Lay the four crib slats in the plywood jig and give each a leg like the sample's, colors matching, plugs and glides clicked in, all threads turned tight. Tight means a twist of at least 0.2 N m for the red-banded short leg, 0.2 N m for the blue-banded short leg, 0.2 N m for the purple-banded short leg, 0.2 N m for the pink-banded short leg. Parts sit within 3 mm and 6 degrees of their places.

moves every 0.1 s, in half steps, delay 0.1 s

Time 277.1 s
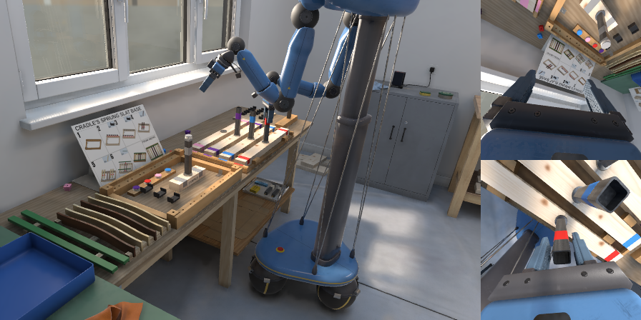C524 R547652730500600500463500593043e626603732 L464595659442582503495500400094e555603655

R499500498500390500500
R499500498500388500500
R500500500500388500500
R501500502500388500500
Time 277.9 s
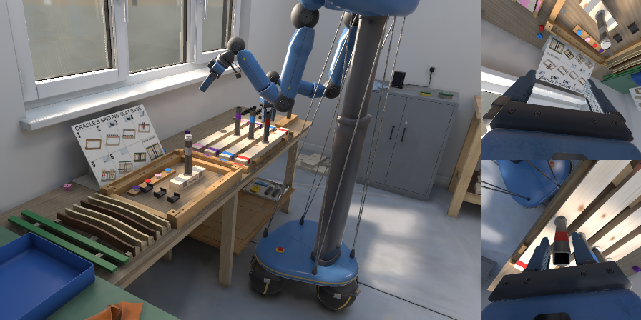C524 R547652730499600500413499451043e627603733 L464595659442582503495500400094e555603655

R500500500500388500500
R500500500500390500500
R500500500502390499500
R500498500502388499500
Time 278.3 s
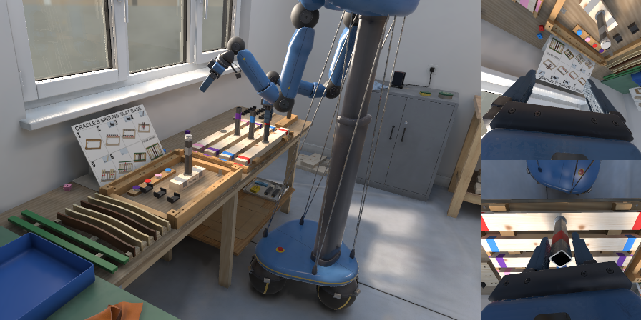C524 R547652730500600500479500402043e627603733 L464595659442582503495500400094e555603655

R502498499500388500500
R502500499500388500500
R500500500500388500500
R500500500500388500500
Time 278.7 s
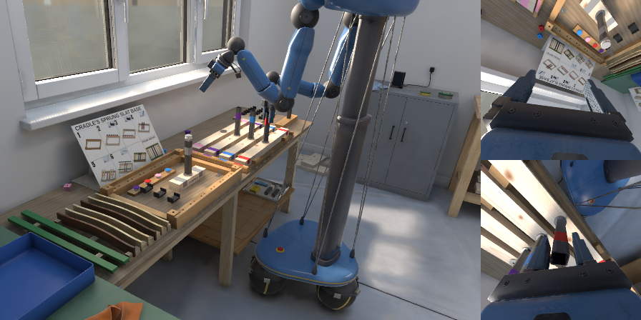C524 R547652730500600500552500414043e627603733 L464595659442582503495500400094e555603655

R500500500500388500500
R500500500500388500500
R500498500500388500500
R500498500500414500500
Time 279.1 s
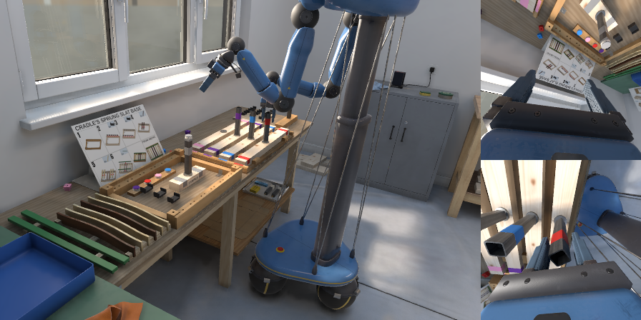C524 R547652730500600500600500494043e626603733 L464595659442582503495500400094e555603655

R500500500500460500500
R500500500500490500500
hold
hold
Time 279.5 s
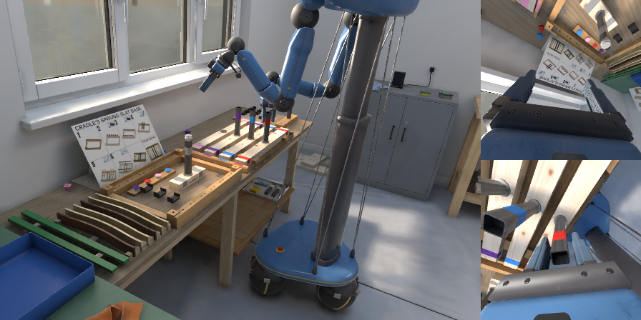C524 R547652730500600500597500523043e626602733 L464595659442582503495500400094e555603655

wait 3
R500500500500502500500
R499500503500506500460
R499500503500504500460
R500500500500500500460
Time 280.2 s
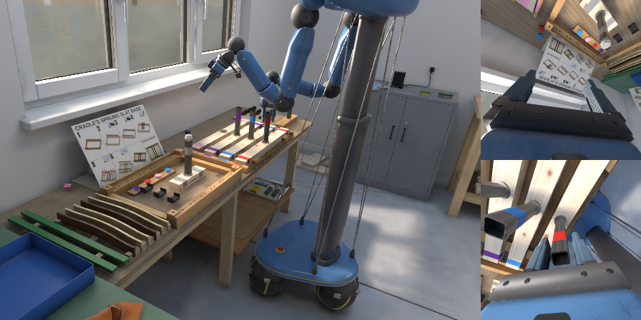C524 R547652730500600500598500520043e626602733 L464595659442582503495500400094e555603655

hold
R500498500500500500460
hold
R500498500500508500500
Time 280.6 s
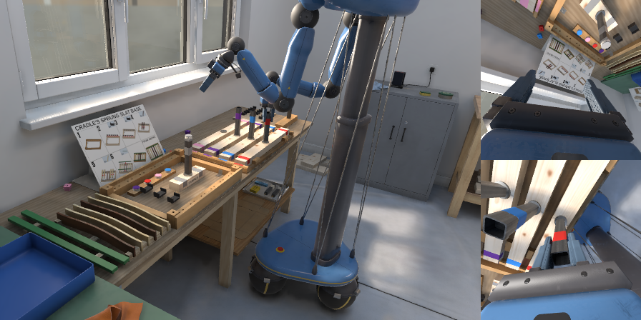C524 R547652730500600500598500520029e626602733 L464595659442582503495500400094e555603655

R500498500500548500500
R500498500500590500500
R500500500500608500500
R500500500500610500500
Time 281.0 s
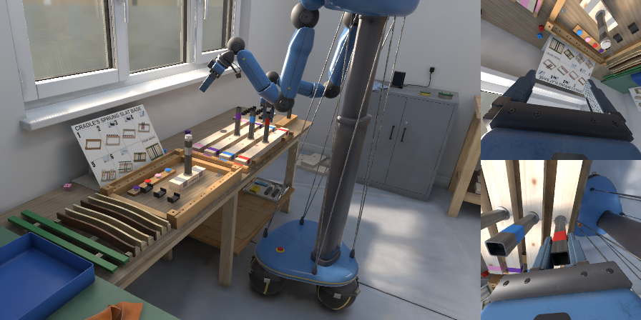C524 R547652730500600500597500474029e626602733 L464595659442582503495500400094e555603655

R500500500500610500500
R500500500500612500500
R500500500500612500500
R500500500500612500500
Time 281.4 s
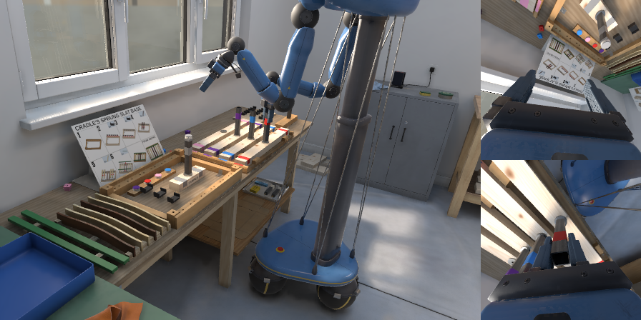C524 R547652730500600500544500410029e626602733 L464595659442582503495500400094e555603655

R500500500500612500500
R500500500500612500500
R500500500500610500500
R500500500500610500500
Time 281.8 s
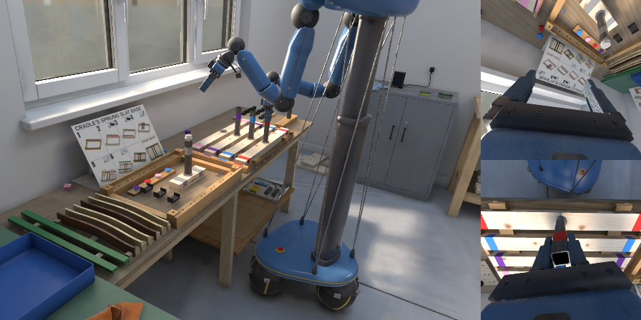C524 R547652730500600500471500404029e626603733 L464595659442582503495500400094e555603655

R500500500500612500500
R501500502500612500500
R501500502500612500500
R500500500500612500500
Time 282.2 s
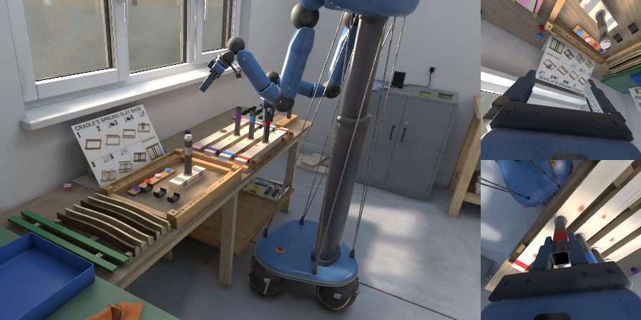C524 R547652730500600500405500468029e626603733 L464595659442582503495500400094e555603655

R500500500500612500500
R501500502500610500500
R501500502500610500500
R500500500500612500500
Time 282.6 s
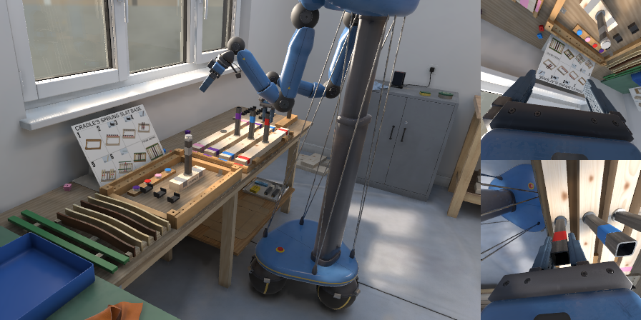C524 R547652730500600500414500550029e626602733 L464595659442582503495500400094e555603655

R500500500500612500500
R501500502500604500514
R501500502500564500500
R500500500500522500500
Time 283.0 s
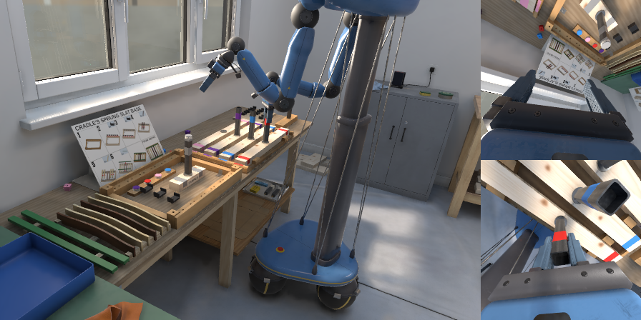C524 R547653730500600500474500597029e626602733 L464595659442582503495500400094e555603655

hold
hold
hold
R502498499500492500500
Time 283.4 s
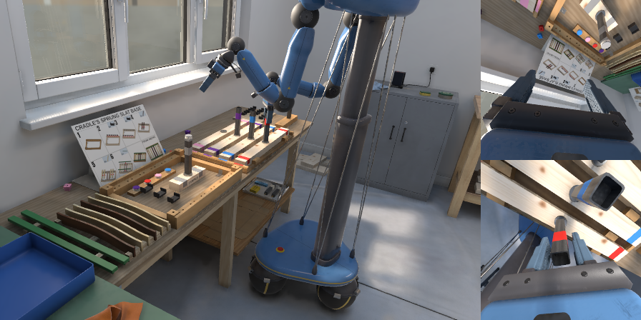C524 R547653730500600500478500598043e626602733 L464595659442582503495500400094e555603655

R502498499500452500500
R500500500500410500500
R500500500500392500500
R500500500500390500500
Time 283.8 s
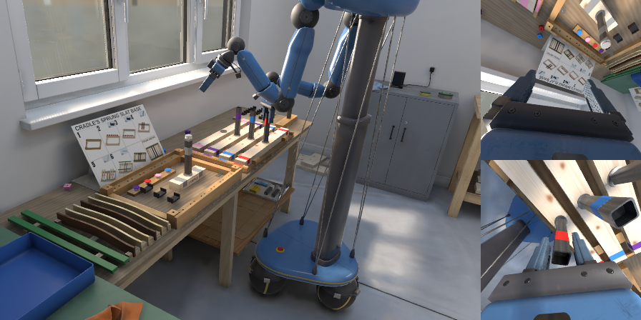C524 R547653730500600500437500577043e626602733 L464595659442582503495500400094e555603655

R500500500500388500500
R500500500500388500500
R500500500500388500500
R500498500500388500500
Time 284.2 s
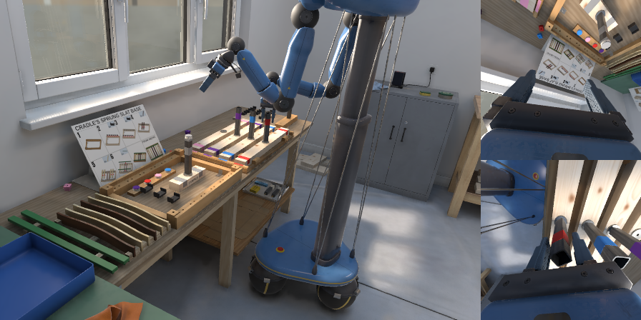C524 R547653730500600500400500503043e626602733 L464595659442582503495500400094e555603655

R500498500500388500500
R500500500500388500500
R500500500500388500500
R502500499499388498500
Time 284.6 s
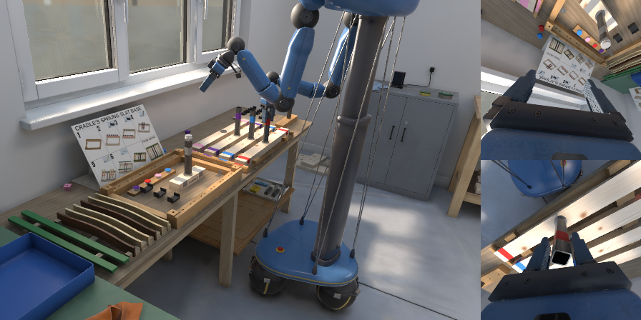C524 R547653730499600500432500426043e626603733 L464595659442582503495500400094e555603655

R502500499500388500500
R500500500500390500500
R500498500500390500500
R500498500500388500500
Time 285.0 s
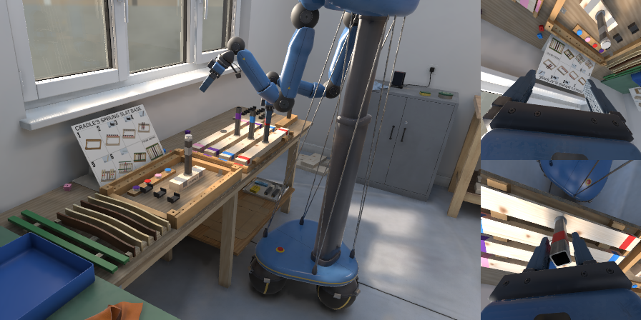C524 R547653730500600500511500401043e626603733 L464595659442582503495500400094e555603655

R501500502500388500500
R500500500500388500500
R500500500500388500500
R500500500500388500500
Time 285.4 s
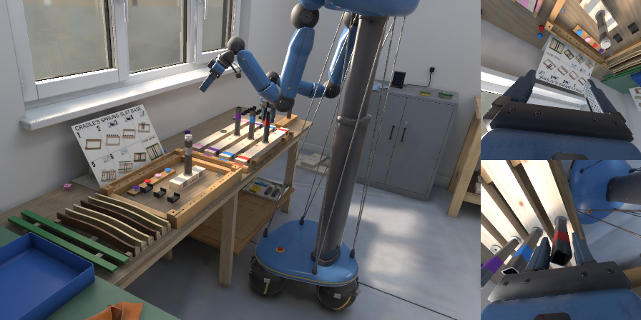C524 R547653730500600499576499435043e626602733 L464595659442582503495500400094e555603655

R500500500500388500500
R500498500501396502500
R500498500501436502500
R502500499500478500500
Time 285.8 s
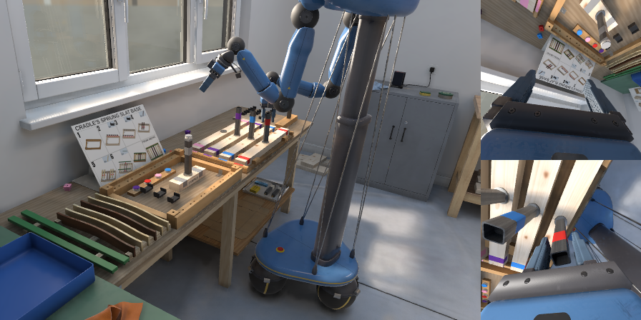C524 R547652730500600500598500518043e626602733 L464595659442582503495500400094e555603655

hold
R500500500
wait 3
R500500500500500500460
R500500500500500500460
R500498500500500500460
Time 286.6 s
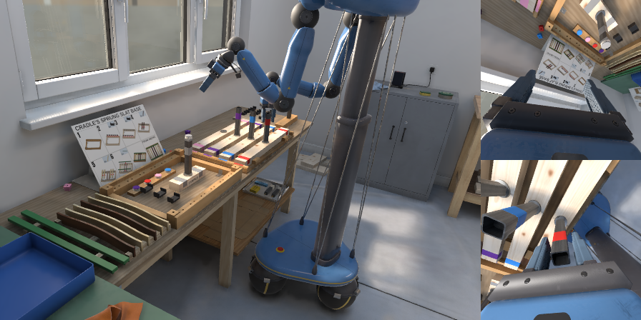C524 R547653730500600500598500522043e626602733 L464595659442582503495500400094e555603655

hold
R500500500500500500469
hold
R500500500500526500500
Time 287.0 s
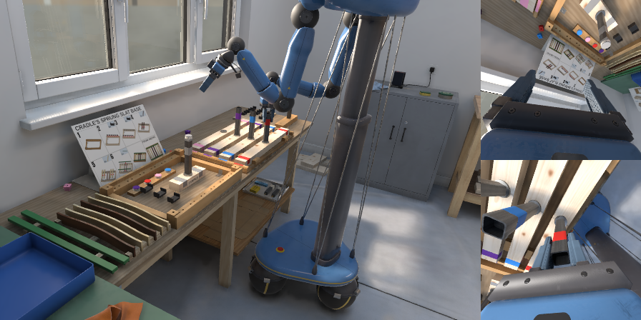C524 R547653730500600500598500522029e626602733 L464595659442582503495500400094e555603655

R500500500500572500500
R500500500500602500500
R500500500500610500500
R500500500500612500500
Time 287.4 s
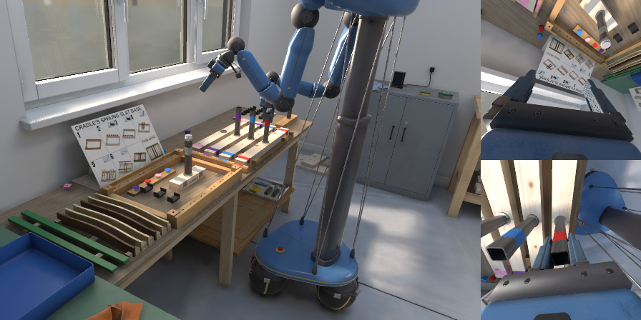C524 R547653730500600500594500466029e626602733 L464595659442582503495500400094e555603655

R500500500500612500500
R500500500500612500500
R500500500500612500500
R501500502500612500500
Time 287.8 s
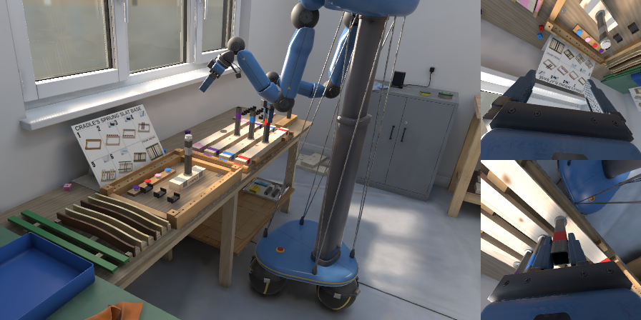C524 R547653730500600500536500407029e626602733 L464595659442582503495500400094e555603655

R501500502500612500500
R500500500500612500500
R501500502500612500500
R499500503500612500500
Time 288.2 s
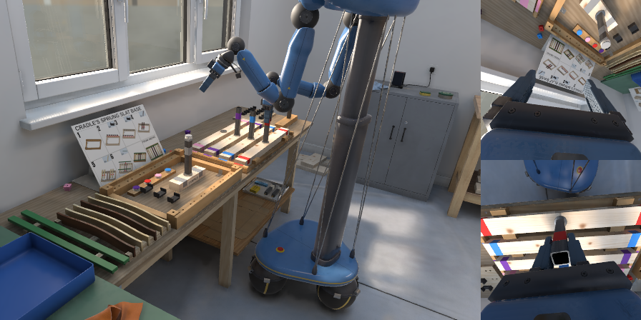C524 R547653730500600500453500412029e626603733 L464595659442582503495500400094e555603655

R499500503500612500500
R501500502500612500500
R501500502500612500500
R501498502500612500500
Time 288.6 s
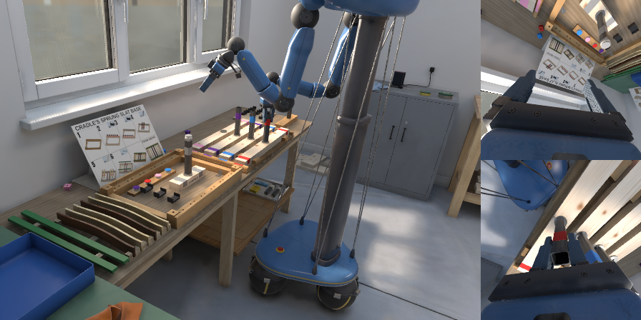C524 R547653730500600500405500468029e626603733 L464595659442582503495500400094e555603655

R499498503500612500500
R499498503500612500500
R501498502500612500500
R501498502500612500500
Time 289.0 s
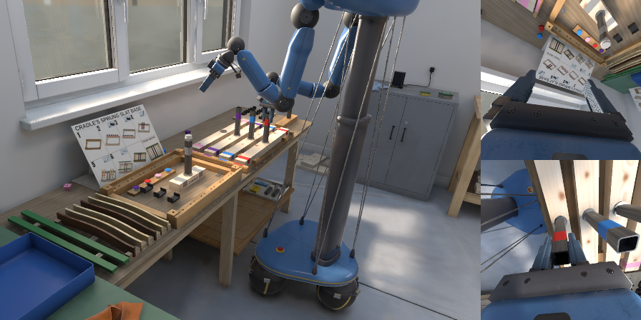C524 R547653730500600500413500550029e626602733 L464595659442582503495500400094e555603655

R501498502500612500500
R501498502500586500514
R501498502500540500500
R501498502500510500500
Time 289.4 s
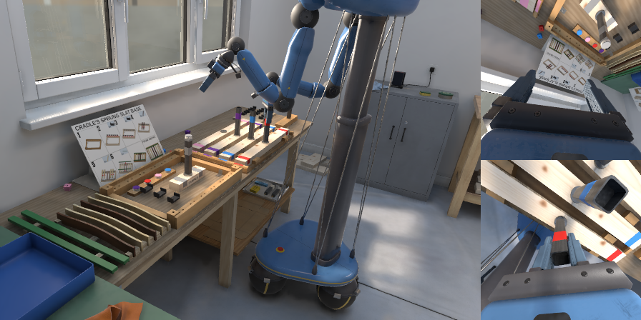C524 R547653730500600500474500596029e626602733 L464595659442582503495500400094e555603655

hold
hold
hold
R499500498500474500500
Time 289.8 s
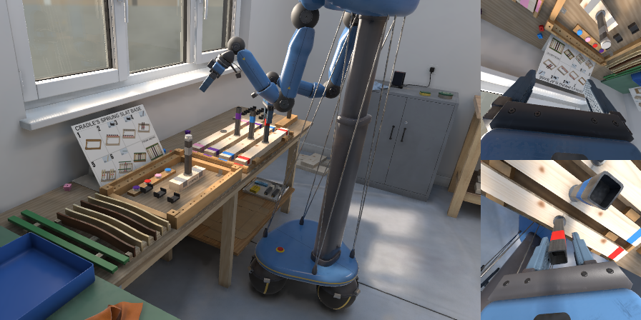C524 R547653731500600500478500598043e626602733 L464595659442582503495500400094e555603655

R500500500500428500500
R500500500500398500500
R500500500500390500500
R500500500500388500500
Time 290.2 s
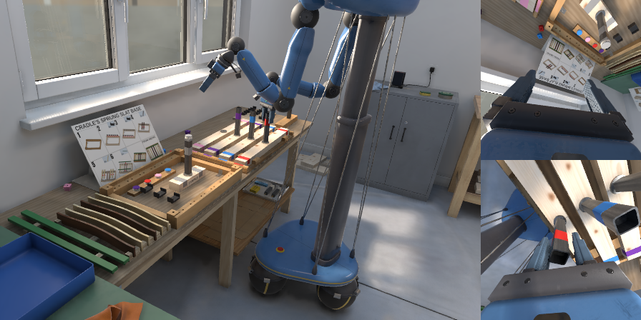C524 R547653730500600500429500570043e626602733 L464595659442582503495500400094e555603655

R500498500500388500500
R500498500500388500500
R500500500500388500500
R500500500500388500500
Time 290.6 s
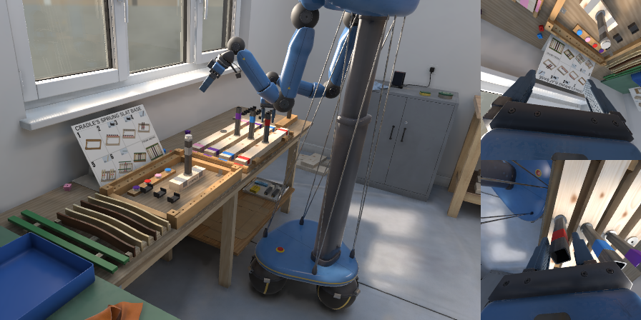C524 R547653731500600500400500492043e626602733 L464595659442582503495500400094e555603655

R500500500500388500500
R500500500500390500500
R502500499500390500500
R502500499500388500500
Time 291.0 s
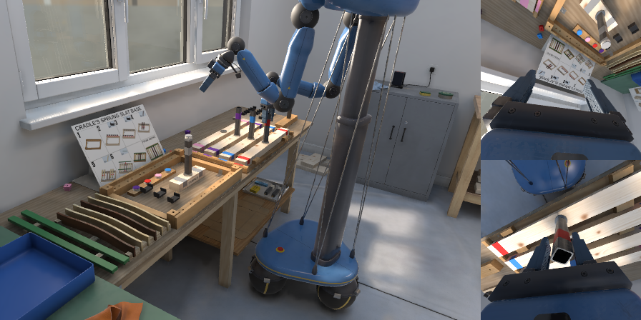C524 R547653731500600500440500420043e626602733 L464595659442582503495500400094e555603655

R500498500500388500500
R500498500500388500500
R500500500500388500500
R500500500500388500500
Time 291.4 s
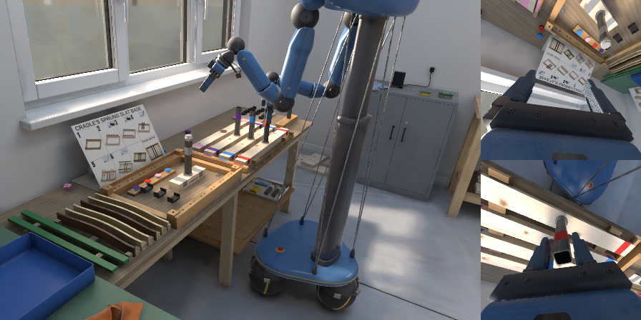C524 R547653730500600500511500401043e626602733 L464595659442582503495500400094e555603655

R500500500500388500500
R501500502502388499500
R501500502500388500500
R500498500500388500500
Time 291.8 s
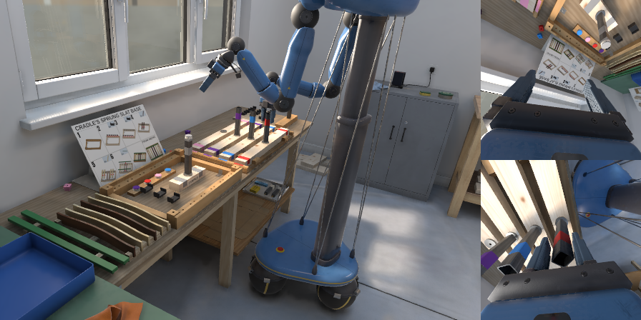C524 R547653731500600500588500453043e626602733 L464595659442582503495500400094e555603655

R500498500500388500500
R500500500500414500500
R500500500500460500500
hold
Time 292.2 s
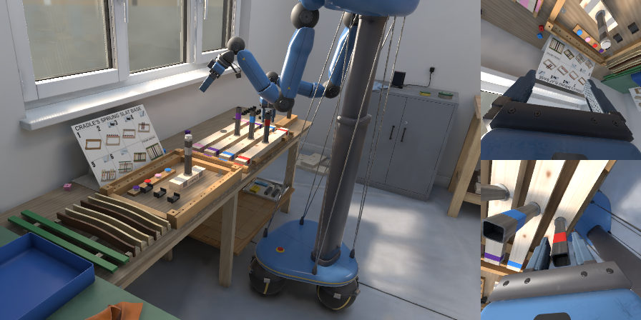C524 R547653731501600500598499518043e626602733 L464595659442582503495500400094e555603655

hold
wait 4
R501500497
R501500495500502500460
R501500495500502500460
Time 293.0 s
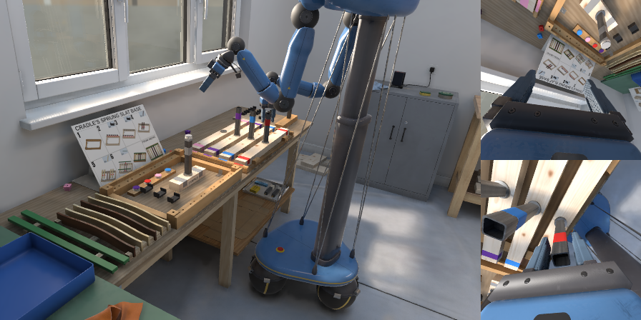C524 R547653730501600500598499522043e626602733 L464595659442582503495500400094e555603655

R501500497500502500460
hold
hold
R500500500500500500468
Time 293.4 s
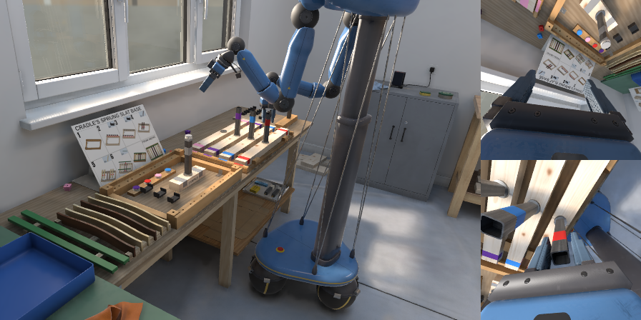C524 R547653730501600500598499520032e626602732 L464595659442582503495500400094e555603655

R500500500500508500500
R500500500500546500500
R500500500500588500500
R500500500501608502500
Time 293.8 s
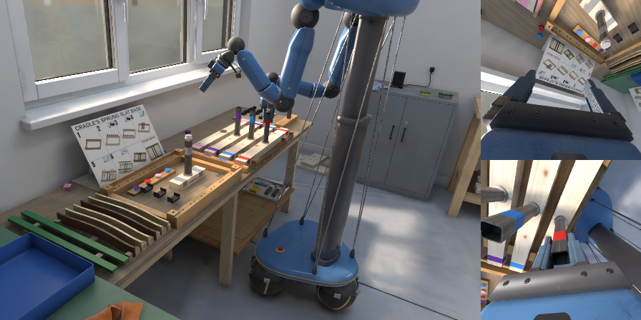C524 R547653730501600500600499505029e626602732 L464595659442582503495500400094e555603655

R500500500501612502500
R500500500500612500500
R500500500500610500500
R500500500500612500500
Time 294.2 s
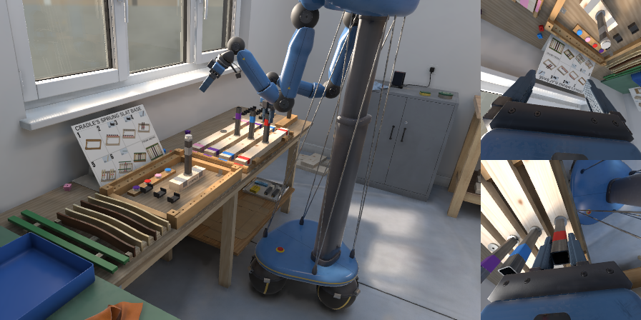C524 R547653730500600499571499429029e626602733 L464595659442582503495500400094e555603655

R500500500500612500500
R501500502500610500500
R500500500502612499500
R500500500502612499500
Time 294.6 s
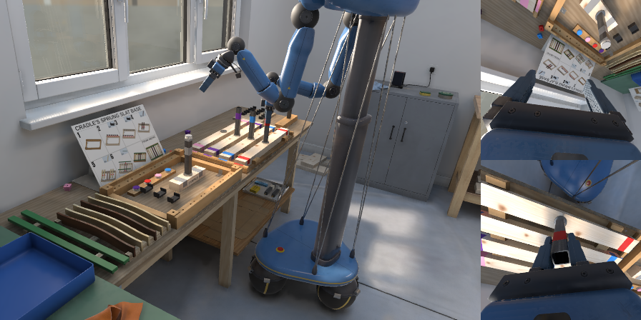C524 R547653730500600499494499400029e626602733 L464595659442582503495500400094e555603655

R500500500500610500500
R500500500500610500500
R500500500500612500500
R500500500500612500500
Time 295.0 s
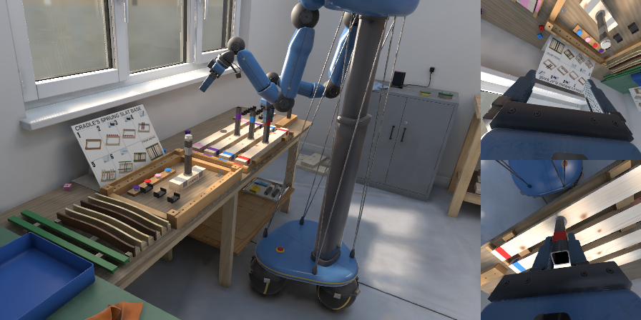C524 R547653730499600500421499439029e626602733 L464595659442582503495500400094e555603655

R500500500500612500500
R500500500500612500500
R500500500500612500500
R500500500500612500500
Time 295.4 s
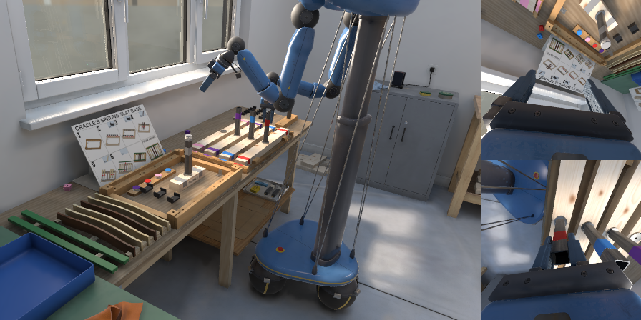C524 R547653730499600500402499520029e626603732 L464595659442582503495500400094e555603655

R500500500500612500500
R500500500500610500500
R500500500500602500514
R500500500500564500500
